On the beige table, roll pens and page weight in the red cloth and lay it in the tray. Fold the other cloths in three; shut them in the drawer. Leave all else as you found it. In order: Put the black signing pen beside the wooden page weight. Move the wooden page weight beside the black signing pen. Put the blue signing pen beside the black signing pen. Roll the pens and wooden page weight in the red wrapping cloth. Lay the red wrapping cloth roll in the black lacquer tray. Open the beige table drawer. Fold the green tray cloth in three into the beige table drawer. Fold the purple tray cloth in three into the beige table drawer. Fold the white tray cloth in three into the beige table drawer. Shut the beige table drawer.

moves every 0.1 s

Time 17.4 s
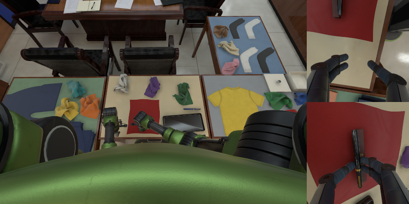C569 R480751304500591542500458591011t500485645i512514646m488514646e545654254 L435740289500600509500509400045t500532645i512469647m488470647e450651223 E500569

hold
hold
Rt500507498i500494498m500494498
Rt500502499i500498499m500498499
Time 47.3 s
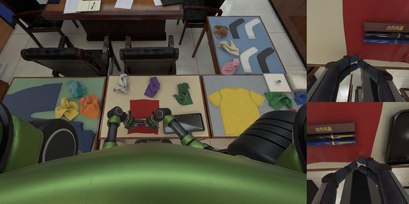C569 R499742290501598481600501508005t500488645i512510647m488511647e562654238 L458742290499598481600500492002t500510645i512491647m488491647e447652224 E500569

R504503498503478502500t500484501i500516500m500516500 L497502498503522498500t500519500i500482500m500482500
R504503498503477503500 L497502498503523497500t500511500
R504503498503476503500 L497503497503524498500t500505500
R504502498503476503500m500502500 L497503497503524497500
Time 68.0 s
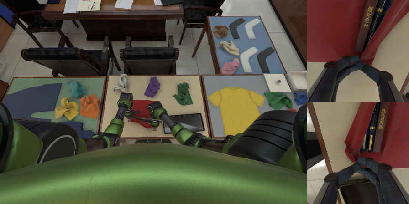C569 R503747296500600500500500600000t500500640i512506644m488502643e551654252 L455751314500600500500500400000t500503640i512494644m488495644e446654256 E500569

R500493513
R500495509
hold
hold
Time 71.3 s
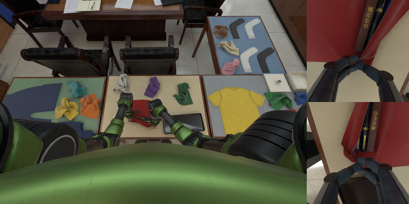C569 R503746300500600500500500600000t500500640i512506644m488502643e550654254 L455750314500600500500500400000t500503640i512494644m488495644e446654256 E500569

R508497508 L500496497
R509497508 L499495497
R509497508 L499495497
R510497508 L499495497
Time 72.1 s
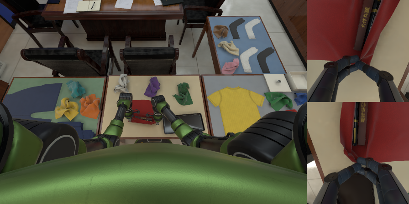C569 R508745307500600500500500600000t500500640i512506644m488502643e549654257 L455748313500600500500500400000t500503640i512494644m488495644e446654254 E500569

R504503515 L500499502
R504503514
R504503514 L500499501
R504503513 L500500501
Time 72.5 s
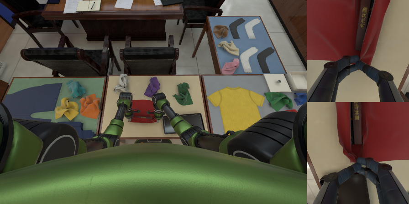C569 R509747311500600500500500600000t500500640i512506644m488502643e547653261 L455748314500600500500500400000t500503640i512494644m488495644e446654254 E500569

R503502510
hold
hold
hold
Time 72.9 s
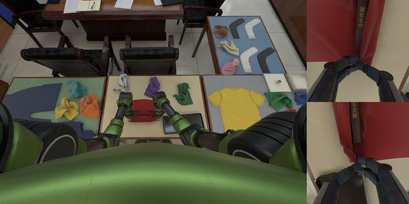C569 R510747314500600500500500600000t500500640i512506644m488502643e546653263 L455748314500600500500500400000t500503640i512494644m488495644e446654255 E500569

hold
hold
hold
R500503500 L501502501
R500507502 L501504503
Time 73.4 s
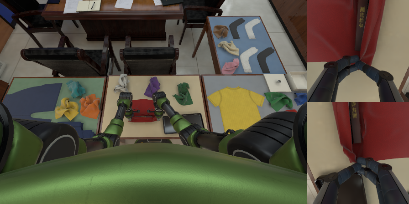C569 R510748314500600500500500600000t500500640i512506644m488502643e546653264 L455749314500600500500500400000t500503640i512494644m488495644e446654255 E500569

R500509504 L501506504
R500510505 L500507504
R500509504 L500507503
R501508502 L500507502
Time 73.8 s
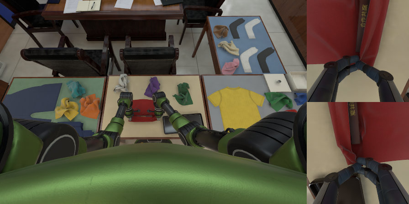C569 R510751315500600500500500600000t500500640i512506644m488502643e545652266 L455751316500600500500500400000t500503640i512494644m488495644e446654258 E500569

R500507502 L500506502
R500506502t500517489i500482491m500486492 L500505501
R500505501t500510494i500488495m500492496 Lt500489494i500511494m500510495
Rt500496502i500500499m500504501 Lt500503501i500499500m500498500
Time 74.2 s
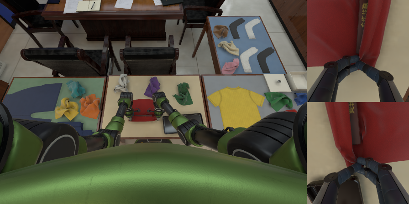C569 R510753316500600500500500600000t500499640i512506644m488503643e544651269 L455753316500600500500500400000t500503640i512494644m488495644e446654260 E500569

Rt500485505i500509502m500513503 Lt500513505i500491502m500490503
Rt500483505i500510502m500512503 Lt500515505i500490502m500489503
Rt500485504i500509502 Lt500513504i500491502m500491502
Rt500494501i500504501 Lt500505502i500496501m500496501
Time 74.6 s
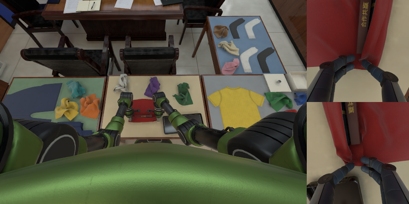C569 R510753316500600500500500600016t500482646i512516646m488514646e544651269 L455753316500600500500500400016t500518645i512484646m488484647e446654260 E500569

Rt500499500 Lt500501500m500499500
Rt500501500m500501500 Lt500499500
Rt500501500
R501499500t500497500i500504500m500505500 L500500500t500503500i500496500m500496500
R501499502 L500499502
R500498505 L500498505t500503500
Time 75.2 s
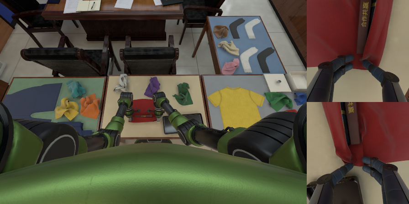C569 R510753316500600500500500600022t500480646i512519647m488519646e544651269 L455753317500600500500500400021t500520646i512481646m488481647e446654260 E500569

R500498507 L500497507
R500496508t500496500i500504500m500504500 L500496508t500504500i500496500m500496500
R500492507t500494500i500506500m500506500 L499492508t500506500i500494500m500494500
R499488507 L499488508
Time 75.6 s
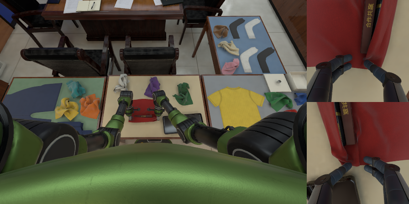C569 R510752319500600500500500600030t500476646i512523647m488523647e543651271 L454752319500600500500500400029t500524646i512477647m488477647e446653262 E500569

R498484508 L499484508
R498483508 L499483508
R498483508 L499482508t500501500
R498484508 L499483507
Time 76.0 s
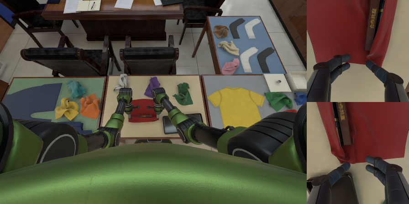C569 R509747322500600500500500600035t500473646i512526647m488526647e543651271 L454747322500600500500500400035t500527646i512474647m488474647e446653262 E500569

R498488506 L499488505
hold
R500497500
hold
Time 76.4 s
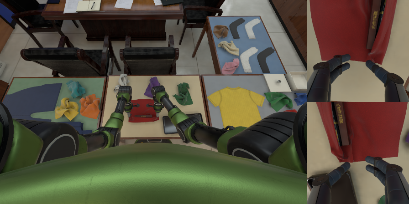C569 R508744323500600500500500600036t500473646i512526647m488526647e543651271 L454744323500600500500500400036t500527646i512474647m488474647e446653262 E500569

hold
hold
hold
R499497492504500500500
R497494486508500500500
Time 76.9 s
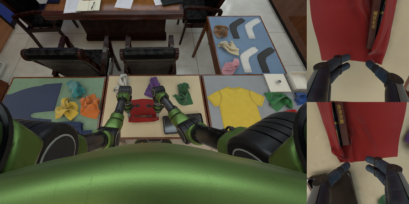C569 R508744322500600502500498600036t500473646i512526647m488526647e543651270 L454744323500600500500500400036t500527646i512474647m488474647e446653262 E500569

R496492479511500500500
R495491478512500500500
R495491476512500500500
R494493476513500500500
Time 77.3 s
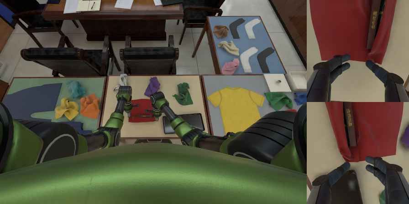C569 R506741316500599515500485599036t500473646i512526647m488526647e549654258 L454744324500600500500500400036t500527646i512474647m488474647e446653262 E500569

R491496475514500500500
R489499473516500500500
R487501471517500501500
R487502470517500501500
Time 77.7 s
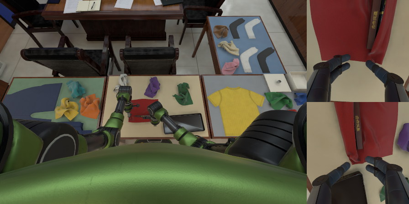C569 R503741308501595533500467595036t500473646i512526647m488526647e556655246 L454744324500600500500500400036t500527646i512474647m488474647e446653262 E500569

R486503469517500501500
R486504469517500501500
R486505470518500501500
R486506473517499501500
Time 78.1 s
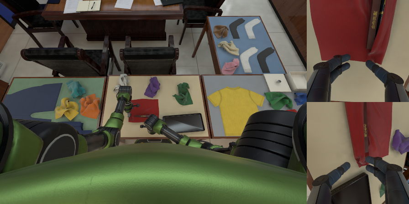C569 R498742299501586551500449586036t500473646i512526647m488526647e564654241 L454744324500600500500500400036t500527646i512474647m488474647e446653263 E500569

R487508477514499501500
R488510481511499501500
R489512485508500501500
R489512488507500500500
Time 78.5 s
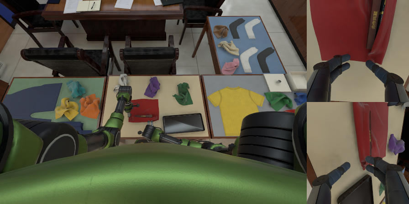C569 R494745293500579562500438579036t500473646i512526647m488526647e566654242 L454744324500600500500500400036t500527646i512474647m488474647e446653263 E500569

R490513489507500500500
R491513490506500500500
R493509492505500501500
hold
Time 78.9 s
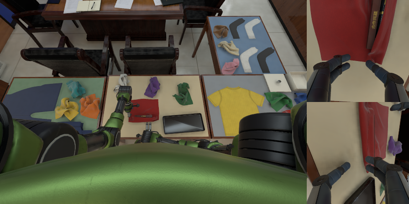C569 R491749291500574567500433574036t500473646i512526647m488526647e564654245 L454744324500600500500500400036t500527646i512474647m488474647e446653263 E500569

hold
hold
hold
R499498500497504503500t500496500i500504500m500504500 L493497504500495500500t500502500i500498500m500498500
R497497500494509505500t500487500i500512500m500512500 L487496509500491500500
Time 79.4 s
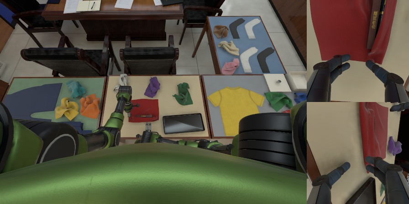C569 R491749290500574567501433574037t500472646i512527647m488527647e563654245 L453744324500600500501500400037t500528646i512474647m488474647e446653263 E500569

R495496501491513508500t500480500i500520500m500520500 L481494513500487500500i500498500m500498500
R494495501491515509500t500477500i500523500m500523500 L479494514500485501500
R494494501491515509500 L478494515500485501500
R495495500491515509500t500485499 L479494514500485500500
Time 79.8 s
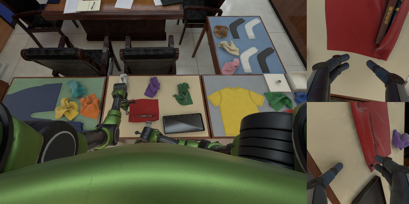C569 R489747291503581559519442579079t500453646i512550647m488550647e563654244 L447742329500600500517500401040t500529646i512472647m488472647e445653267 E500569

R495496500491515509500t500487499 L479494514500485500500
R495496500491515509500t500491499 L480494514501484500500
R495495500491515509500 L481496513500483500500
R495495500491515509500t500502500 L483497512500482500500
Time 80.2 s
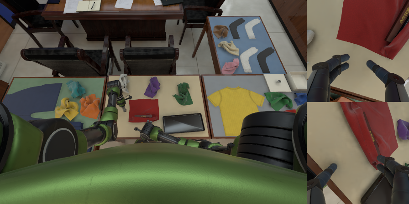C569 R487746291503587549538453580095t500441645i512553647m488553647e563654243 L440741333500600500534500406040t500529646i512472647m488472647e442652271 E500569

R495495501491515509500t500505501 L484498512500482501500
R496495501491515509500 L485499510500481501500
R496495501491515509500t500503500 L485499511501481501500
R495496501491515509500 L485499510501481500500
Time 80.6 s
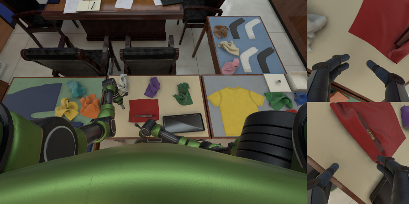C569 R486745291502592539556466576090t500445646i512553647m488553647e563654242 L435740337500600500553500415040t500529646i512472647m488472647e440651274 E500569

R495498502492517508500 L485499510500481500500
R495500502492519506500 L486499510500482500500
R495502503492521505500 L490499507500487500500
R495503504492521504500 L495499503
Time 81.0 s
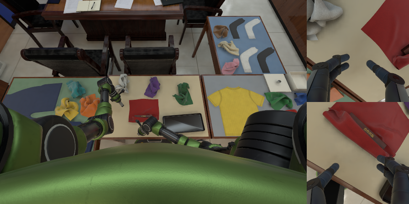C569 R484745292502595530573478565090t500446645i512553647m488553647e562654243 L430740341500600500569500428040t500529646i512472647m488472647e437650277 E500569

R496503504492521504500
R496503504492521504500
R496503504492522504500
R495503504492522504500
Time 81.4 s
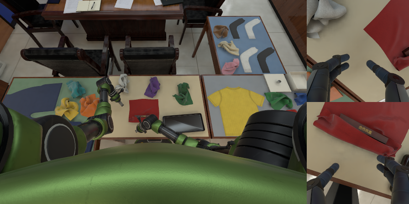C569 R482746293504598520587487547090t500446645i512553647m488553647e560655244 L430740341500600500571500429040t500529646i512472647m488472647e437649277 E500569

R496504504492522504500
R495504504492521504500
R496504504493521504500
R496503504493521504500
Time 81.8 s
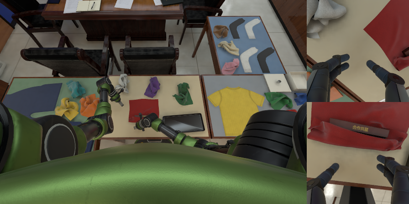C569 R481748294503599510597494525090t500446645i512553647m488553647e558655245 L430740341500600500571500429040t500529646i512472647m488472647e437649277 E500569

R496503504492522504500
R496503503492520504500
R498502502495515503500
R499501501
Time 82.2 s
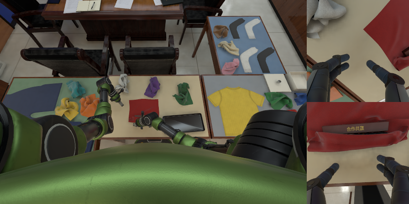C569 R479749296500600501600500503090t500446645i512553647m488553647e557655246 L430740341500600500571500429040t500529646i512472647m488472647e437649277 E500569

R500500500499503500500
hold
hold
hold
hold
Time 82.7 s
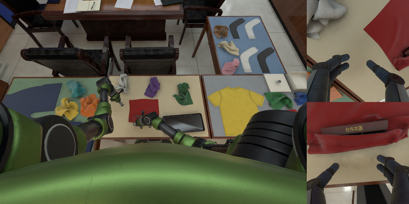C569 R479749296500600500600500500090t500446645i512553647m488553647e556655246 L430740341500600500571500429040t500529646i512472647m488472647e437649277 E500569

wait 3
R501501503
R501502506
R501502510
R500502511
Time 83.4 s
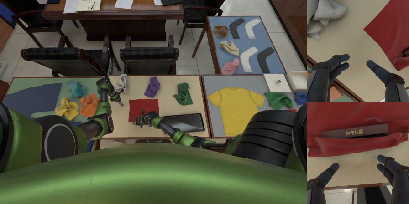C569 R479749298500600500600500500090t500446645i512553647m488553647e555655247 L430740341500600500571500429040t500529646i512472647m488472647e437649277 E500569

R500501511
R501501511
R500500511
R501499511
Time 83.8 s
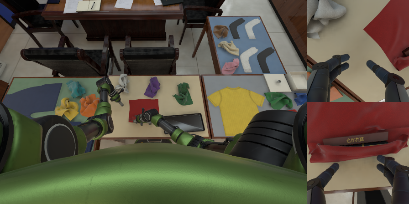C569 R479750302500600500600500500090t500446645i512553647m488553647e553655249 L430740341500600500571500429040t500529646i512472647m488472647e437649277 E500569

R501499511
R501500511
R500500512
R500500512
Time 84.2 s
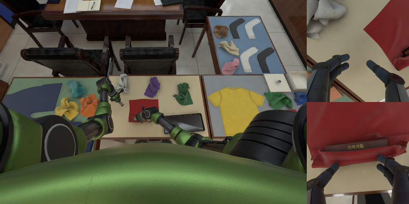C569 R479750306500600500600500500090t500446645i512553647m488553647e551655251 L430740341500600500571500429040t500529646i512472647m488472647e437650277 E500569

R500499511
R501499511
R501499511
R501500512
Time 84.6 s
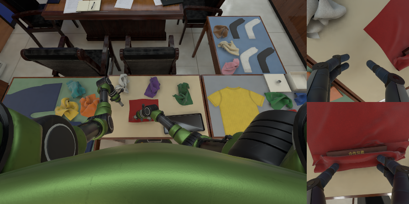C569 R479750310500600500600500500090t500446645i512553647m488553647e549654253 L430740341500600500571500429040t500529646i512472647m488472647e437650277 E500569

R500500511
R500500511
hold
R501500504
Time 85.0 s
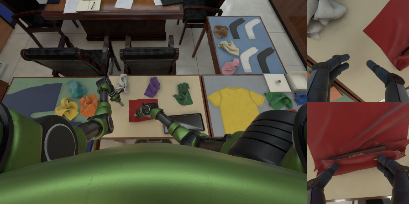C569 R479750313500600500600500500090t500446645i512553647m488553647e548654256 L430740341500600500571500429040t500529646i512472647m488472647e437650277 E500569

hold
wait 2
R500499503500502500500
R500499506500504500500
R500499509
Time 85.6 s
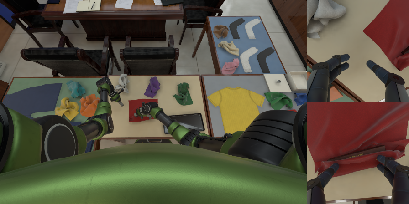C569 R479750314501600499600499498090t500446645i512553647m488553647e547654257 L430740341500600500571500429040t500529646i512472647m488472647e437650277 E500569

R501499510501504501500
R501499511501503501500
R501499511501503500500
R500499511500503500500
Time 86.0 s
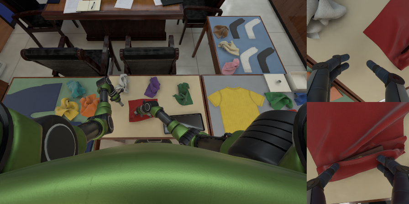C569 R479750318500600500600500494090t500446645i512553647m488553647e546654258 L430740341500600500571500429040t500529646i512472647m488472647e437649277 E500569

R500499511500503500500
R500499511500503500500
R501500510500503500500
R501500511500503500500
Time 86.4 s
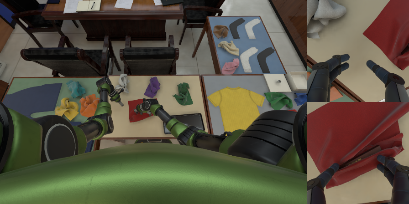C569 R479750322500600500600500491090t500446645i512553647m488553647e545653261 L430740341500600500571500429040t500529646i512472647m488472647e437649277 E500569

R501499510500503500500
R501499507
hold
hold
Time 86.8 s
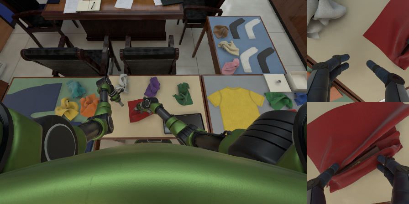C569 R479750324500600500599500488090t500446645i512553647m488553647e543653262 L430740341500600500571500429040t500529646i512472647m488472647e437650277 E500569

hold
hold
Rm500499500
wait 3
R501494499
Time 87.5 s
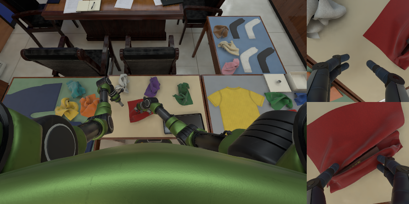C569 R479750325500600500599500488090t500446645i512553647m488553647e543653262 L430740341500600500571500429040t500529646i512472647m488472647e437650277 E500569

R503488498
R505484497
R508483495t500505500i500496500m500496500
R512482493500496500500t500512500i500488500m500488500
